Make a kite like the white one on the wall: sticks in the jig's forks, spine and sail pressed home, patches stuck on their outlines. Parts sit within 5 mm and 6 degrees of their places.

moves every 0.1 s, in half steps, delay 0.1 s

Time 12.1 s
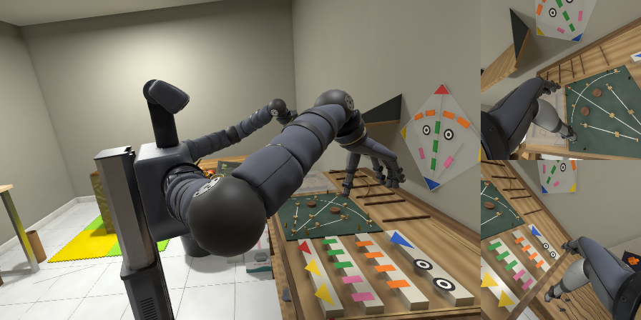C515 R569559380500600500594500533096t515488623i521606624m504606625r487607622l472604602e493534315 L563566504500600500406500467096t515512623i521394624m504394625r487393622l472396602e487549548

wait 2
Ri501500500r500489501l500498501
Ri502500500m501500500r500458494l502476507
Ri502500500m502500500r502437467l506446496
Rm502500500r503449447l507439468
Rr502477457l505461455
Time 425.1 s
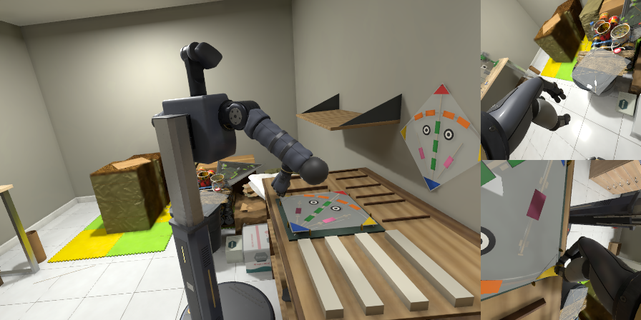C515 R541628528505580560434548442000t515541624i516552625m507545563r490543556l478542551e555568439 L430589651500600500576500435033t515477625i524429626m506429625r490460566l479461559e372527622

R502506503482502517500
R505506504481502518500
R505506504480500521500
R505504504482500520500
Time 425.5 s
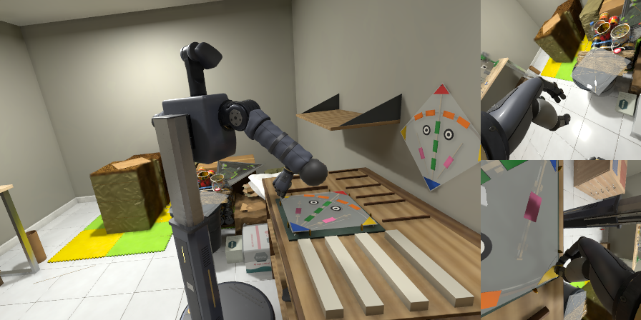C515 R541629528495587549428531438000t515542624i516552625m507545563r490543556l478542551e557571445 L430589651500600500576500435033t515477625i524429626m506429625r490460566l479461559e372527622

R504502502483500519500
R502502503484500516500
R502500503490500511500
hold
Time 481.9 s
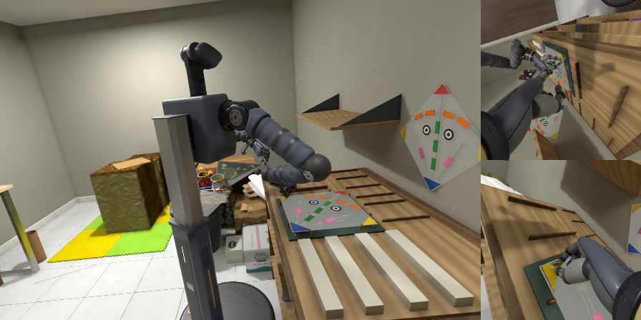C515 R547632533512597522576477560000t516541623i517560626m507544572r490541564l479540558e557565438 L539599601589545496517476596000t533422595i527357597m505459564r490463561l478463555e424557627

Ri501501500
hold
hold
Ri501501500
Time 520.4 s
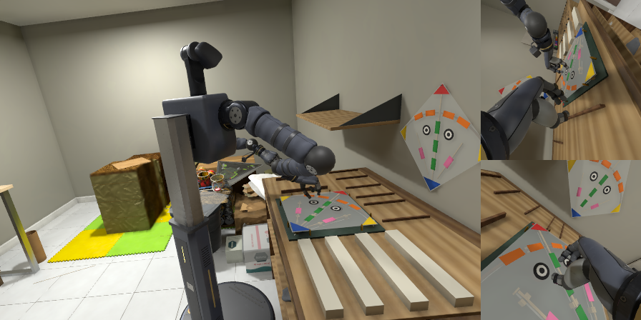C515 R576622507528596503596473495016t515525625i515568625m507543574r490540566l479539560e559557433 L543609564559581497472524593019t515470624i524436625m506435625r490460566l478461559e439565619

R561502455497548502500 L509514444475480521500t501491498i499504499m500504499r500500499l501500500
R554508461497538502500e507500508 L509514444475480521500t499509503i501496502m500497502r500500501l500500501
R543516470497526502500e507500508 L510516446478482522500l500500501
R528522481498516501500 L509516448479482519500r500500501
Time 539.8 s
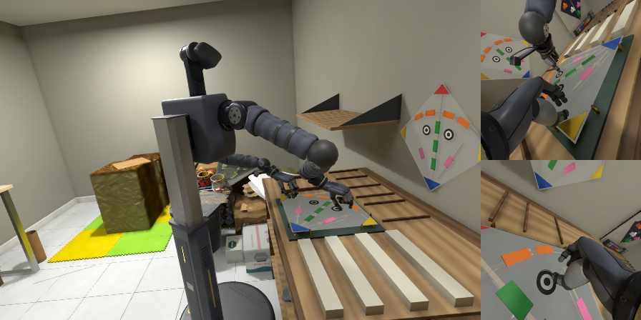C515 R601630487524597489587474459014t515527624i515568625m507543574r490540566l479539560e561552432 L552630528529592475431538562013t515467624i524439626m506439625r490460566l479461560e454582593

Lt500515502
hold
Rt501498501
Rt501497501
R503498501
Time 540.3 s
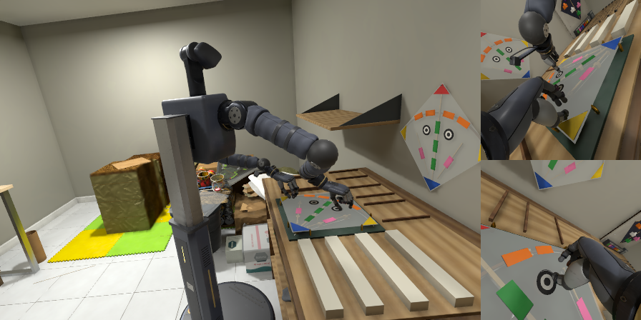C515 R601630487523597489587474459014t514526624i515568625m507543574r490540566l479539560e561552432 L552630528529592475431538562013t515467624i524439626m506439625r490460566l479461560e454582593

R505492501
R514492508 Lt501514503
R519498512t500501500
R515508510
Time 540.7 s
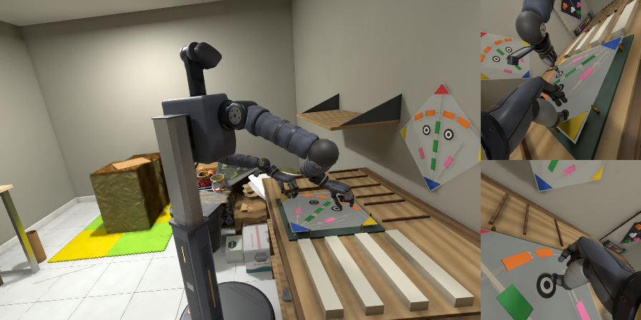C515 R603629488523597489587474459017t515524625i515568625m507543574r490540566l479539560e561552432 L552630528528592475431538562014t515467624i524439626m506439625r490460566l479461560e454582593

R506516503t500501499
hold
hold
R503498501
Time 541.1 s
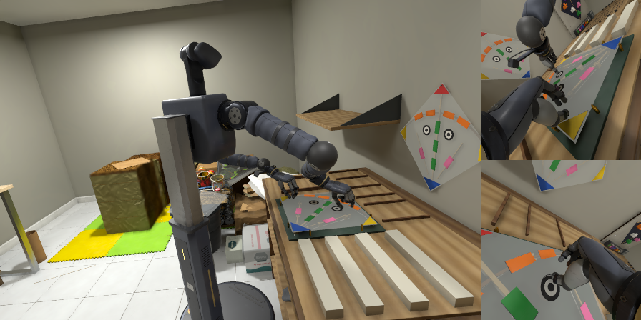C515 R604630488523597489587474459015t516526624i515568625m507543574r490540566l479539560e561554433 L552630528529592475431538562013t515467624i524439626m506439625r490460566l479461560e454582593

R502492503t499499501
R500492512
R498498520
R500508516
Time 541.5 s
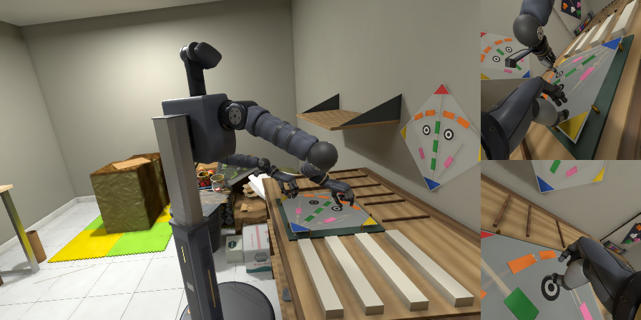C515 R603629491523597489587474459016t515525625i515568625m507543574r490540566l479539560e561555434 L552630528528592475431538562013t515467624i524439626m506439625r490460566l479461560e454582593

R501516506 Lt500515502
hold
hold
R502500499t501500500
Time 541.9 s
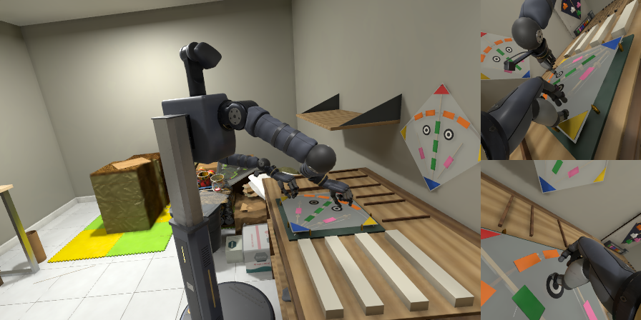C515 R603630492524597489587474459015t515526625i515568625m507543574r490540566l479539560e560557434 L552630528529592475431538562013t515467624i524439626m506439625r490460566l479461560e454582593

R501494502
R496492509
R491496517
R492508514 Lt500514502
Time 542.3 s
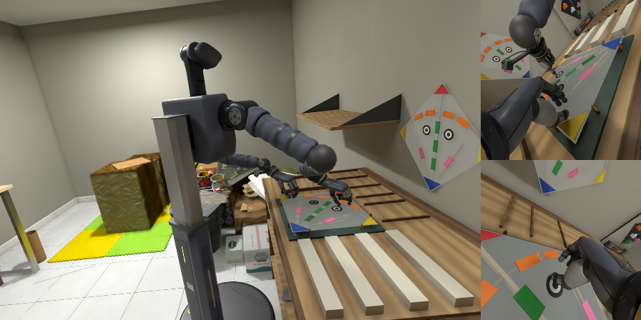C515 R602629493523597489587474459015t515526625i515568625m507543574r490540566l479539560e561557435 L552630528528592475431538562014t515468624i524439626m506439625r490460566l479461560e454582593

R499516505
R503514501
R503506501t500499500
R502500499
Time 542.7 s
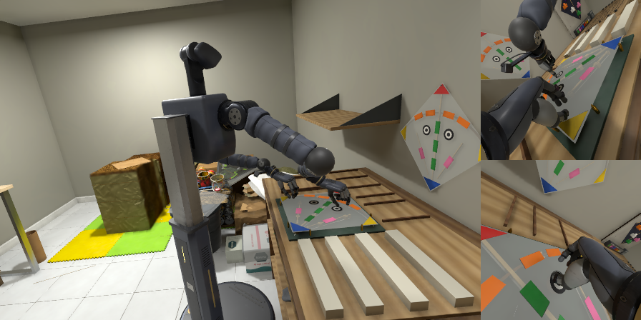C515 R602630494524597489587474459014t515526624i515568625m507543574r490540566l479539560e560559436 L552630528529592475431538562013t515467624i524439626m506439625r490460566l479461560e454582593

R499492498 Lt500514503
R489492497
R482498497
R486508496e500498500
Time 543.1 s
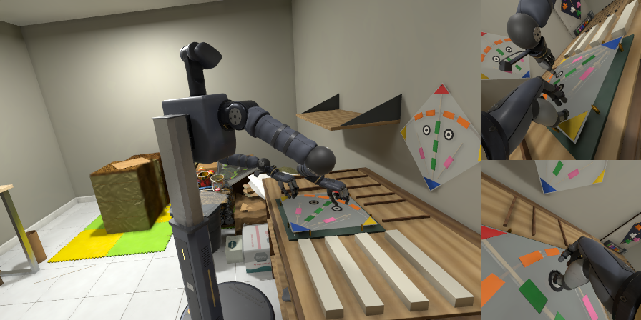C515 R600629494523597489587474459015t515525625i515568625m507543574r490540566l479539560e560558435 L552630528528592475431538562013t515467624i524439626m506439625r490460566l479461560e454582593

R497516499
R504512500
hold
hold
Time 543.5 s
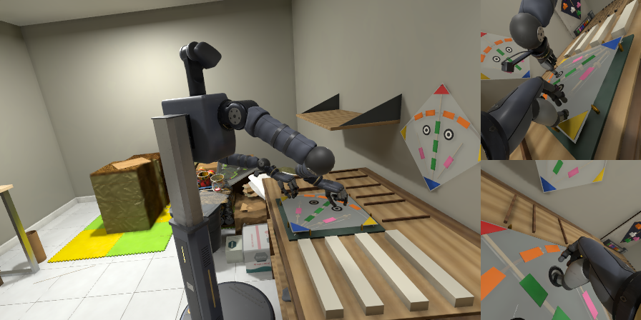C515 R598630494524597489587474459015t515526624i515568625m507543574r490540566l479539560e560559435 L552630528529592475431538562013t515467624i524439626m506439625r490460566l479461560e454582593

R503498498 L498512501
R503490498 L498504501
R503480501 L498494501
R499474503 L497482502
R498466501 L497470502t500509501
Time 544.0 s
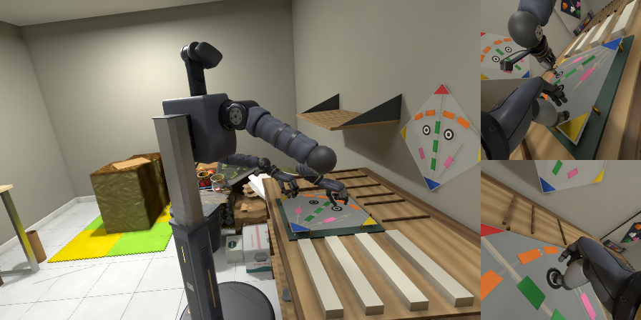C515 R599628493523597489588474459015t515525625i515568625m507543574r490540566l479539560e561556434 L552629528528593475431537562021t515475626i524439626m506439625r490460566l479461560e454582594

R498464501 L498464501t500496500
R500478500 L500474500t500490498
Lt500489498
hold
